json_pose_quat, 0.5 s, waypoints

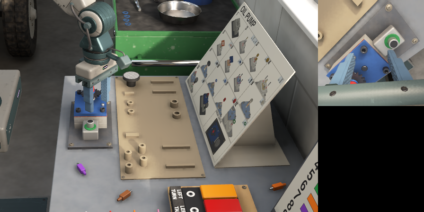R 427 -213 83, -1 -1 -100, -62 -78 1, 54. Base. Camera 432 -1311 766, 12 84 -53, 99 -11 5
{"arm": {"position": [0.427, -0.213, 0.083], "rotation": [0.005, 0.944, -0.329, -0.002], "gripper": 0.054}, "base": [0.000, 0.000, 0.000]}

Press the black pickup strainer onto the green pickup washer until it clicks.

{"arm": {"position": [0.483, -0.089, 0.083], "rotation": [0.004, 0.988, -0.155, 0.000], "gripper": 0.066}}
